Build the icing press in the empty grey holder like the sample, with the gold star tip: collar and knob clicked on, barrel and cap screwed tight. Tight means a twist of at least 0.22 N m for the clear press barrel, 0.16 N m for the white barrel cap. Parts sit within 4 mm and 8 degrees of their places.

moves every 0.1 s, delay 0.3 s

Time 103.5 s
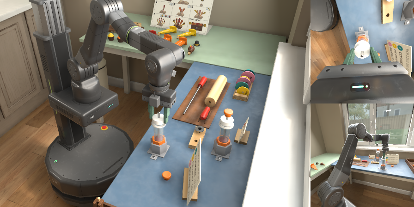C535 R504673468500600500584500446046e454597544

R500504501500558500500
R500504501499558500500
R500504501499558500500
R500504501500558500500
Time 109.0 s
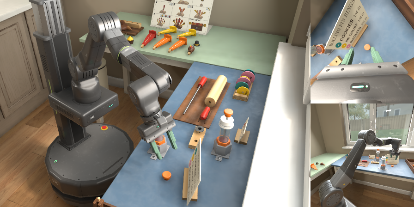C535 R511682433536591480421518441052e453607527

R500521501492484502500
R500510501495492501500
hold
hold
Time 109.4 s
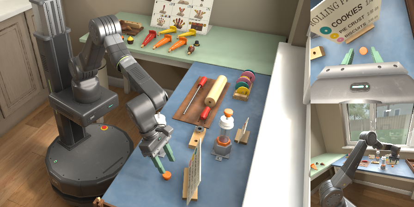C535 R512696432541589478447503415052e454609525

hold
R500508501
R500517501
R500522501
R499519501500500500470
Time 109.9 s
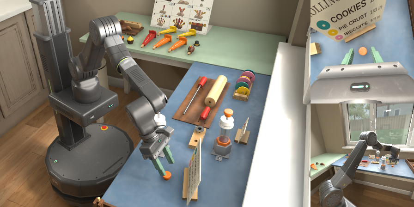C535 R512698432541588477451500413052e454610525

R499513501
R500507501
R500502501
hold
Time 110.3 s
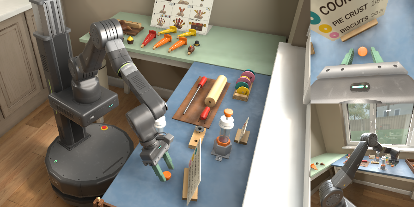C535 R512706432541588477451500413052e455613523

hold
hold
hold
R500487501500501500500
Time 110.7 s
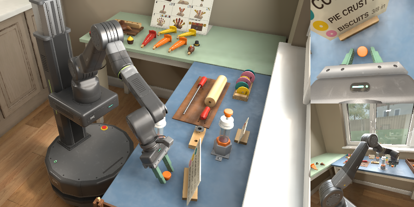C535 R512709432541588477451501413040e456613522

R499473503500503500500
R498459508500505500490
R498451515500507501500
R497446522500507501500
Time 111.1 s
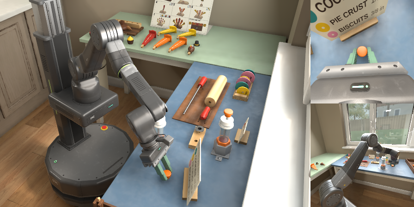C535 R512705432541588477450501414030e455613522

R496446528500507501500
R494448533500506500500
R494451537500506500500
R492454538500506500500
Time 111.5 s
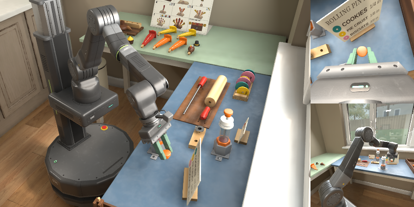C535 R511685439538589473442500419030e452603532

R492458539501506500500
R490465539501508500500
R490476537500508500500
R493495526499507500500
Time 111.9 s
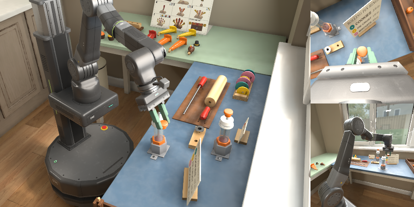C535 R508664454535589470434500425030e444590549

R496510513500505500500
R499511504500503500500
hold
R499500501
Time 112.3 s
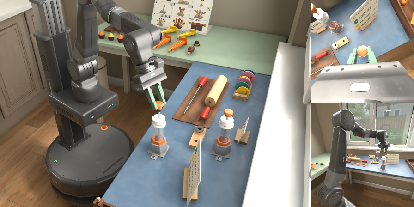C535 R505658467532588466426500432030e437583562

hold
hold
R500501501500500499500
R500503501
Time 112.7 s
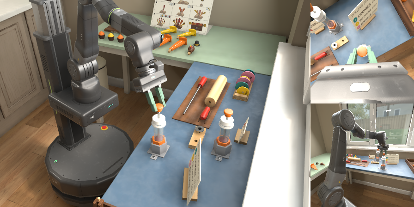C535 R505660468531588465425500433030e437583562

R499504501500500499500
R499504501
R499504501
R500505501
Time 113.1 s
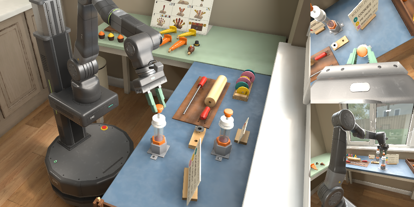C535 R505661468532588465425501433030e437583562

hold
hold
hold
R499502501
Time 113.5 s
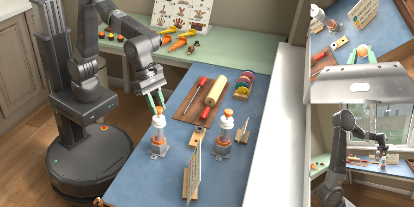C535 R505663468532588465425501433030e437583562

R499505501
R499507500
R499508501
R500511501
R500514501
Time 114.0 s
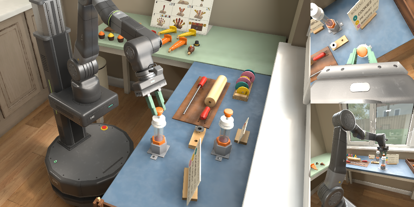C535 R505664468532588465425501433030e438584562

hold
hold
hold
R500509501
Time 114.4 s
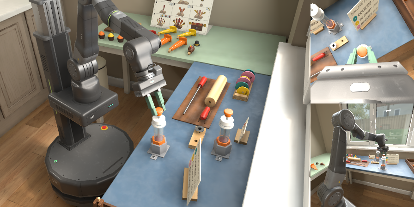C535 R505664468533587464425501433030e437583562

R500505501502500502515
R500503501
R500501501
hold
hold
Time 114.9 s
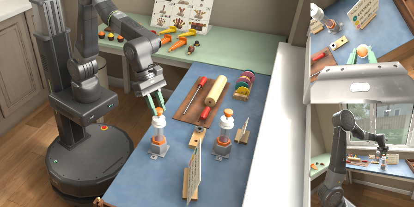C535 R505664468532588465425501434030e437584562

hold
hold
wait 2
R499486501500500500505
R497472502
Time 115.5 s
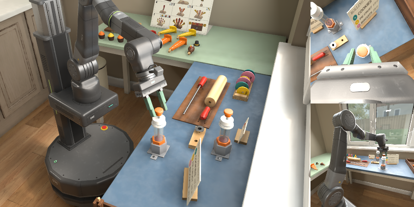C535 R505665468532588465425501433045e438584561

R492463508
R486463515
R480466522
R476471526
R479478523
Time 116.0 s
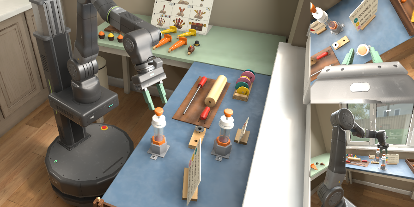C535 R504655469532588465425501433050e435582564

R484484517
R491492509500500500500
R497497504
hold
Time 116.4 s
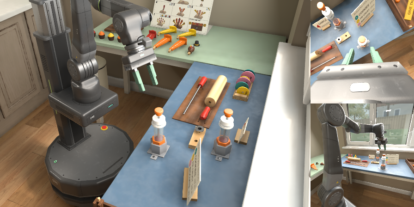C535 R495643478532588465425501433050e425578575

hold
hold
hold
hold
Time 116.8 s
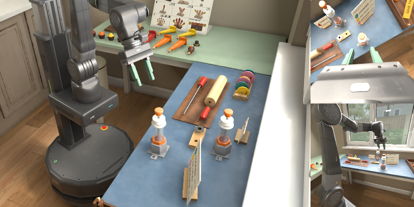C535 R493641481532588465425501433050e423578577

hold
hold
hold
hold
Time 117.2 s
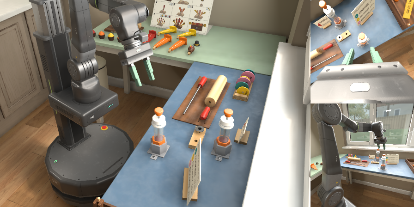C535 R493641481532588465425501433050e423578577

hold
hold
hold
hold
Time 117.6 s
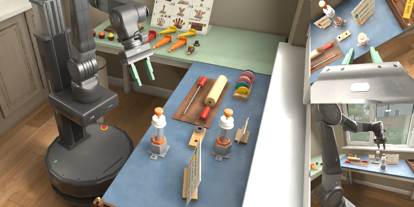C535 R493641481532588465425501433050e423578577

done
